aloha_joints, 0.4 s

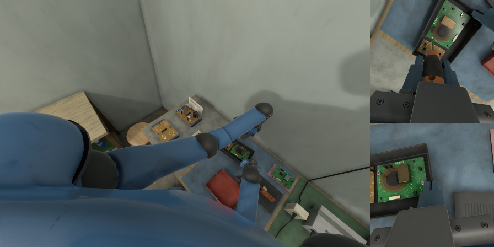R joints 4 -20 115 -14 -55 22, 448 -290 845, 62 -25 -74, -38 -92 -1, 2. L joints -42 53 46 0 -99 -51, 550 -204 971, 0 0 -100, -100 6 0, 33. Torso joints 708. Base. Camera 98 21 1622, 54 17 -83, 30 -95 0
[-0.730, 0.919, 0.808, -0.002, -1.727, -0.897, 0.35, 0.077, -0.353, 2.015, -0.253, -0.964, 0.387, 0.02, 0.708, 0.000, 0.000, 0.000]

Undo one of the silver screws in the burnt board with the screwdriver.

[-0.730, 0.932, 0.785, -0.001, -1.717, -1.811, 0.24, 0.077, -0.353, 2.016, -0.253, -0.965, 0.389, 0.00, 0.708, 0.000, 0.000, 0.000]
